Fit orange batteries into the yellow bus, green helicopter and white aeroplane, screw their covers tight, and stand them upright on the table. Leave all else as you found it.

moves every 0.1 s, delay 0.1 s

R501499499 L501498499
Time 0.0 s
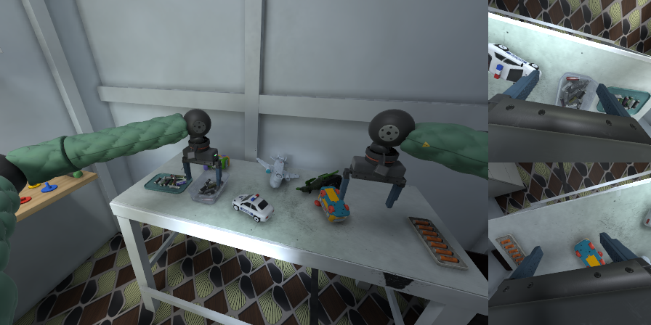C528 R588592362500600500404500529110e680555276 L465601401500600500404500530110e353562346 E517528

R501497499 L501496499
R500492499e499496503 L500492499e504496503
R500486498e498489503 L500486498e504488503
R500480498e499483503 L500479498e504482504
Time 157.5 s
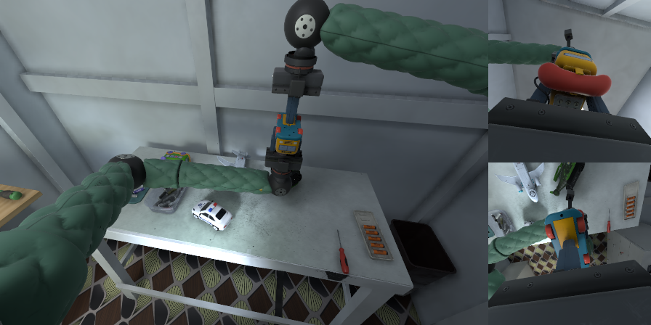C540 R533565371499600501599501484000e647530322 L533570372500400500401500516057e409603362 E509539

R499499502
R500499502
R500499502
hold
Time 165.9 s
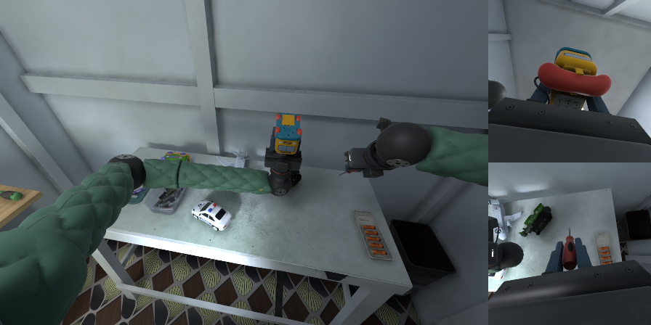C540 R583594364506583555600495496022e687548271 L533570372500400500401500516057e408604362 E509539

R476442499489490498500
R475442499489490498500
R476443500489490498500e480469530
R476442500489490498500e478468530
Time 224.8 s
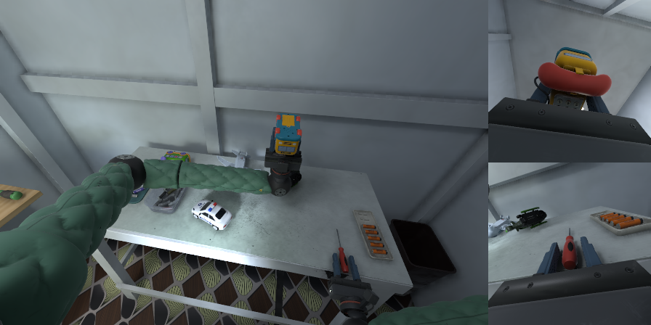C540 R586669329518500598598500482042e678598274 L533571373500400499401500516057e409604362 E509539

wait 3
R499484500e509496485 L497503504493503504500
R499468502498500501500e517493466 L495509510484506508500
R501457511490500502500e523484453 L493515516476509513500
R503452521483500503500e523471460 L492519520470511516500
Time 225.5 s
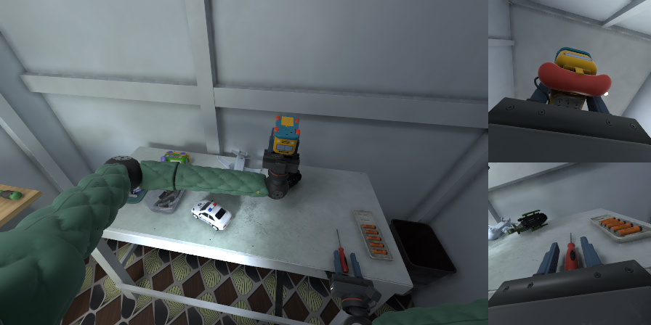C540 R586661330518503598598500482042e684594261 L532574376509402515403495523057e400605359 E509539

R504456526479499503500e518467470 L492520519471510516500
R503462528478499504500e513466484 L493521518473509515500
R504467527478500504500 L494520517474509514500
R504467528477500504500 L494520516475509514500e468483491
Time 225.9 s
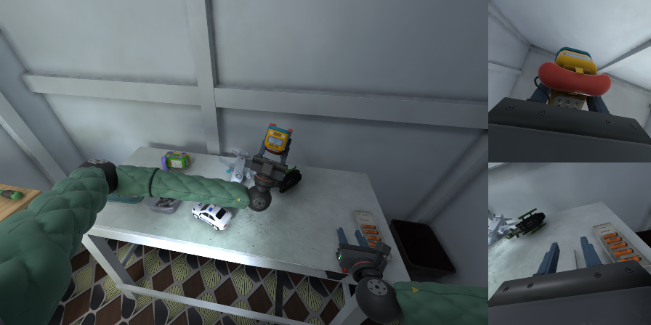C540 R588644343517534592598500482042e691580254 L529584385535421550410486541057e385602355 E509539

R504468524478500504500 L494518514476509513500e470480492
R504465522478500504500 L494519512475508513500e472479492
R506464521478500504500 L494521509474507513500e475477493
R509463521479500503500 L494523508473507514500e478472495
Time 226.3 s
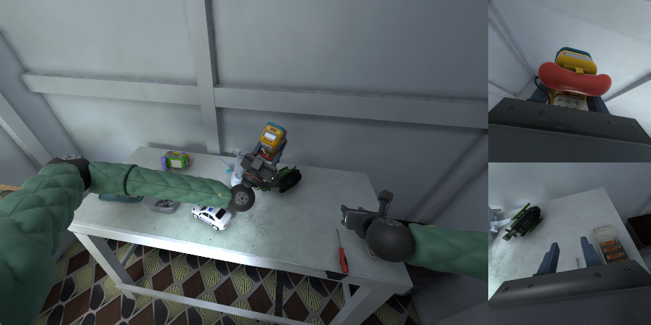C540 R591629354514563576598500482042e692564256 L527593390555453569419488557057e372592350 E509539

R516461519483500503500 L495526505471505514500e483470498
R524458516487499502500 L495529502469503515500e489465502
R529458513490499502500 L496529497469501515500e496463506
R530459512491500502500 L497529493469498515500e504462511
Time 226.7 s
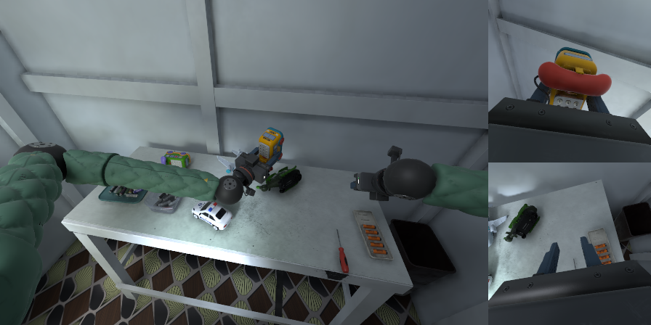C540 R599612362511579560599499484042e694553252 L526606392565498576424498565057e367578350 E509539

R527461512492500501500 L497530489469496515500e514461515
R521469510493500501500 L497533485468493515500e523461519
R515476508495500501500 L497535482467491516500e529463521
R508487504 L498535476466489518500e537468523
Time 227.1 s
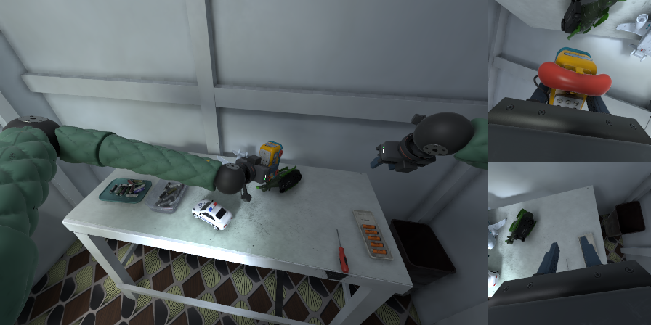C540 R610598367508586550599500484042e694548249 L525620387555547569419510557057e374562358 E509539

L498534473466487519500e542473524
Re499500505 L498535470466487519500e545481522
Re499500505 L498535468466487519500e545490520
L497535468466486519500e544502518
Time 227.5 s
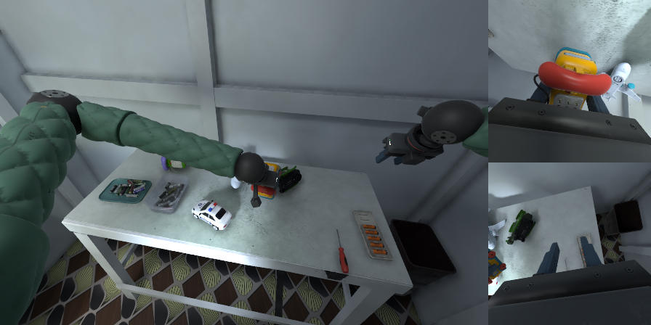C540 R611596367508586550599500484042e694548249 L524636376526587542407510536057e391553366 E509539

Re499503506 L498536470468487518500e541514516
L499539476475490513500e533523511
Re499502505 L499542483483493509500e524530507
R499497499 L499535491491497505500e516525504
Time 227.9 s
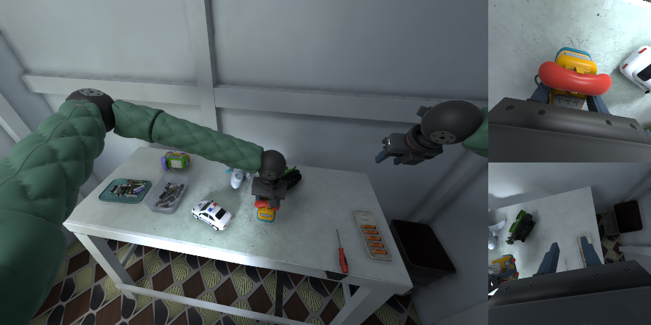C540 R611595367508586550599500484042e693547249 L523651364500600505402499518057e404559371 E509539

L499527496
L499517497
L500502500
R499498499
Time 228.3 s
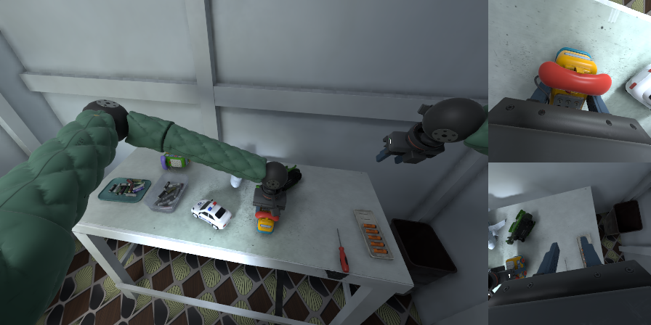C540 R611595367508586550599500484042e694547248 L523662363496600499401497517057e407564371 E509539

L499499499500499500500
hold
hold
hold
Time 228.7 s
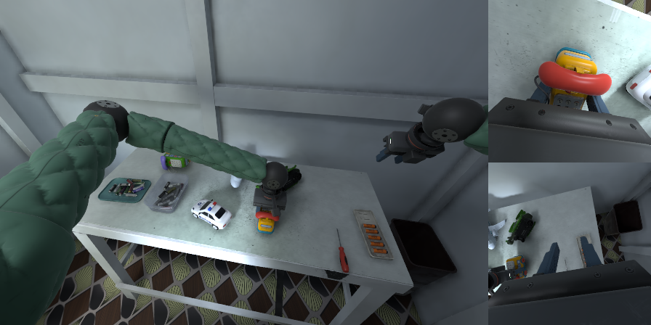C540 R611595367508586550599500484042e694547249 L523662363496600499401497516057e407564371 E509539

hold
hold
R498498499
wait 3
L499499500
L498501500
L498503500
